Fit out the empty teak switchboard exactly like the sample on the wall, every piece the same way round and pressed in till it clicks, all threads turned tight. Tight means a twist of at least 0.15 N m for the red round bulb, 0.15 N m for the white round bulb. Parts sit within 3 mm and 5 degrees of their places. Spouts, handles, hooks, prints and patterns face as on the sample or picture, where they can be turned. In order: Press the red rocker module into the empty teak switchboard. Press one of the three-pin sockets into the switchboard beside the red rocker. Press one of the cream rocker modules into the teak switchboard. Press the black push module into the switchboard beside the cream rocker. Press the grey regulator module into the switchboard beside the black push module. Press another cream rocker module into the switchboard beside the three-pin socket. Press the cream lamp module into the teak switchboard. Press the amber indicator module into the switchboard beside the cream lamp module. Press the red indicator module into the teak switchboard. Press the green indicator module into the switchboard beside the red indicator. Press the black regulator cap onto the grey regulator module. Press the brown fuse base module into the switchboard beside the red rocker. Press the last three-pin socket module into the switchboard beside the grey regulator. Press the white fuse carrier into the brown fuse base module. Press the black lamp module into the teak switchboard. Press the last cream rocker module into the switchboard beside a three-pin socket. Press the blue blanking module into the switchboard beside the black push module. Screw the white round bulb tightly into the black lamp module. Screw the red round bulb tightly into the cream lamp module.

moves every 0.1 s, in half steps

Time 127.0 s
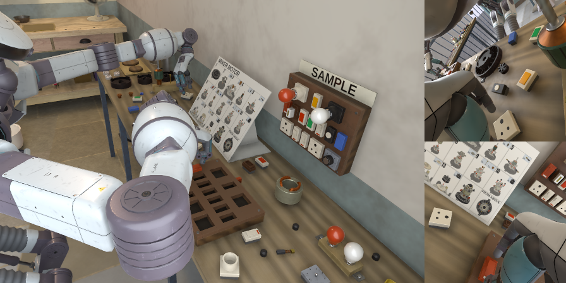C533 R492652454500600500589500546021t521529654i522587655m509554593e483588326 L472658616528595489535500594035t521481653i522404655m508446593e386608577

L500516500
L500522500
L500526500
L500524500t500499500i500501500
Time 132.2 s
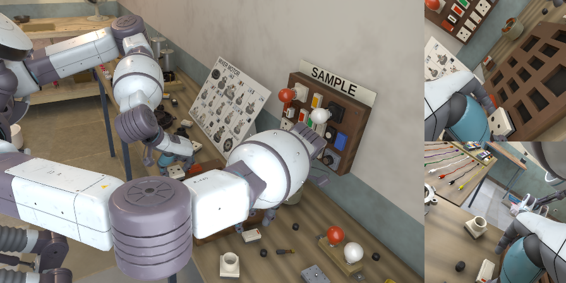C533 R534655391500600500406500466035t521520654i521596655m509554593e483588327 L477653442487596526411500454025t522474653i522412655m509444578e432572523

hold
R502502501
hold
hold
L501502503
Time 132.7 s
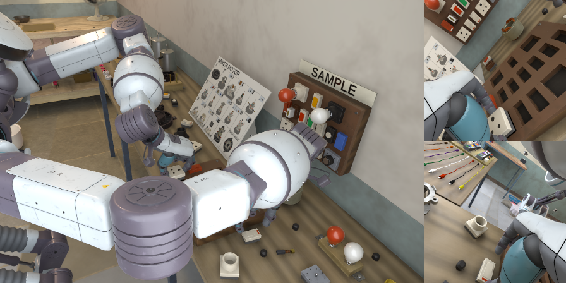C533 R535656392500600500406500466035t521520654i521596655m509554593e484588327 L477653442486596526411500454025t522474653i522412655m509444578e432572523

L502504505
L502506505500502500500
L501508503
L501512503
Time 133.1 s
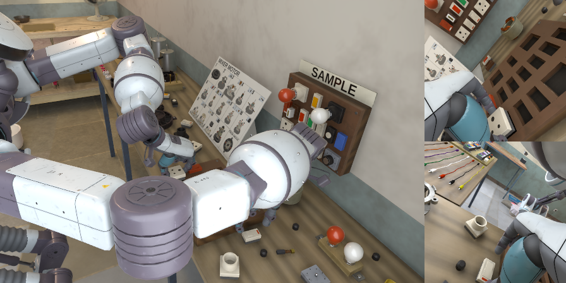C533 R535656392500600500406500466035t521520654i521596655m509554593e484588327 L478654443487596526411500455025t522474653i522412655m509444578e432572524

L500516500
L500516500
L500514500t500489498i501511498
R500500500 Lt500496500i500503500
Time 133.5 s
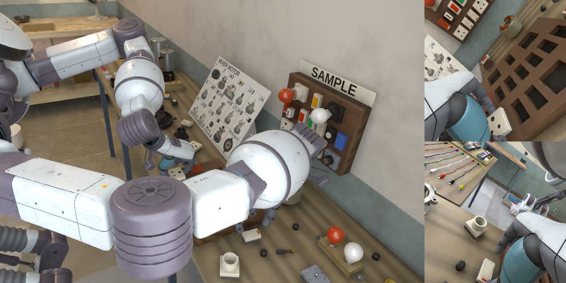C533 R535656391500600500406500466035t521520654i521596655m509554593e484588327 L478656443487596526411500455026t522474653i522413655m509444578e432574524

Lt501500500i500499500
Lt501501500
Li500499500
Lt501501500i500499500
Lt501503500i500496500
Lt501505500i499494500
L500504500t501505500i499494500
